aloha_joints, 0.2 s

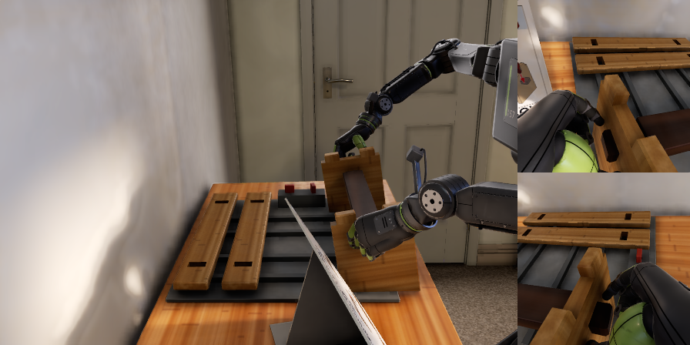R joints 98 87 -124 116 98 -20 39, 416 -285 136, -2 68 -74, 98 -11 -14, 36, tips 12 12 124, 14 81 125, 6 43 74, -10 41 66, -21 39 60. L joints 54 67 -73 118 -114 35 -111, 440 153 134, -12 -66 -74, -99 1 14, 42, tips 12 -8 125, 14 -85 125, 6 -44 74, -10 -41 66, -22 -39 60. Torso joints 452. Base. Camera 626 1031 599, 4 -94 -33, -100 -2 -6
[0.937, 1.174, -1.267, 2.060, -1.985, 0.604, -1.942, 0.43, 0.012, -0.008, 0.125, 0.014, -0.085, 0.125, 0.006, -0.044, 0.074, -0.010, -0.041, 0.066, -0.022, -0.039, 0.060, 1.715, 1.520, -2.165, 2.017, 1.703, -0.349, 0.689, 0.37, 0.012, 0.012, 0.124, 0.014, 0.081, 0.125, 0.006, 0.043, 0.074, -0.010, 0.041, 0.066, -0.021, 0.039, 0.060, 0.452, 0.000, 0.000, 0.000]

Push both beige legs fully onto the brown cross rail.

[0.930, 1.153, -1.260, 2.065, -2.035, 0.611, -1.890, 0.40, 0.016, -0.010, 0.125, 0.016, -0.081, 0.125, 0.006, -0.044, 0.074, -0.010, -0.041, 0.066, -0.021, -0.039, 0.060, 1.709, 1.499, -2.168, 2.041, 1.608, -0.328, 0.799, 0.36, 0.019, 0.012, 0.125, 0.016, 0.082, 0.125, 0.006, 0.043, 0.074, -0.010, 0.041, 0.066, -0.021, 0.039, 0.060, 0.452, 0.000, 0.000, 0.000]
